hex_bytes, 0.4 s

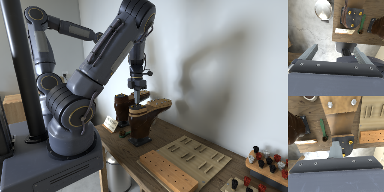R -38 247 787, 1 100 0, 62 0 -78, 0. L -271 132 976, 0 100 0, 63 0 -78, 110. Base. Camera 473, 0 27 96, 100 0 0

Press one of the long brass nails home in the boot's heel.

81081170E800800800FFF8147FB809800800800000800800800
